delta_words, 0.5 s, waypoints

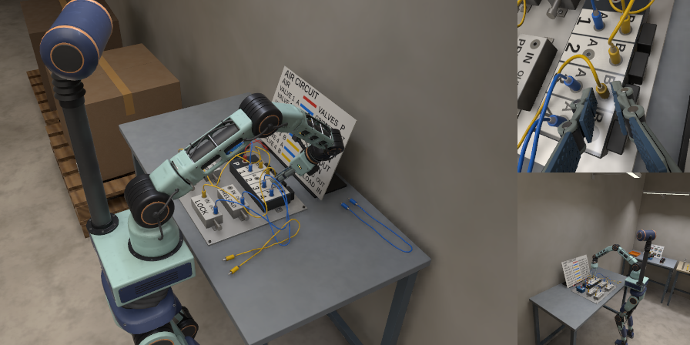R 80 1088 1386, -56 77 32, 52 3 85, 23. Base. Camera 1161, 0 61 79, 100 -1 0

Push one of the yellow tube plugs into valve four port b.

R right 37 up 35 near 22 tipaway 1 tipright 1
